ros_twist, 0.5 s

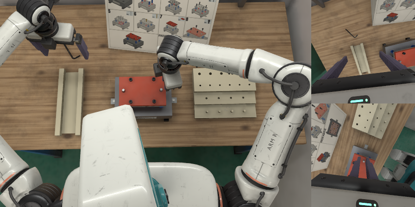R 428 -75 201, 0 0 -100, -98 -21 0, 20. L 523 268 237, 0 0 -100, -10 -100 0, 128. Base. Camera 123 -29 1104, 25 -1 -97, -1 -100 1

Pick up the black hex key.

right_twist: {linear: {x: 0.000, y: 0.001, z: 0.000}, angular: {x: 0.00, y: 0.00, z: 0.00}}
right_gripper: {position: 0.020}
left_twist: {linear: {x: -0.002, y: 0.002, z: 0.000}, angular: {x: 0.00, y: 0.00, z: 0.00}}
left_gripper: {position: 0.128}
cmd_vel: {linear: {x: 0.067, y: -0.003}, angular: {z: -0.120}}
